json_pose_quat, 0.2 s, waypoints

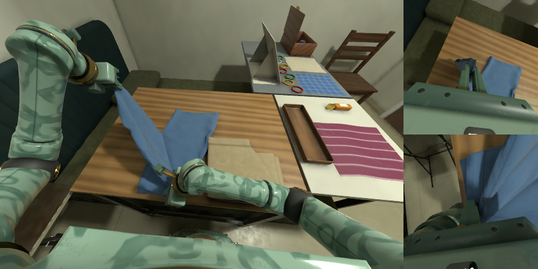R 276 146 800, -4 55 -84, 100 0 -5, 0. L 540 338 1060, 64 7 -77, 12 -99 1, 9. Base. Camera 156 7 1325, 61 6 -79, 9 -100 0
{"right": {"position": [0.276, 0.146, 0.800], "rotation": [0.218, -0.681, -0.674, -0.186], "gripper": 0.000}, "left": {"position": [0.540, 0.338, 1.060], "rotation": [0.018, -0.938, -0.056, -0.342], "gripper": 0.009}, "base": [0.000, 0.000, 0.000]}

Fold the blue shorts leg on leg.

{"right": {"position": [0.275, 0.146, 0.798], "rotation": [0.217, -0.681, -0.674, -0.184]}, "left": {"position": [0.560, 0.300, 1.071], "rotation": [0.006, -0.930, -0.035, -0.367], "gripper": 0.007}}
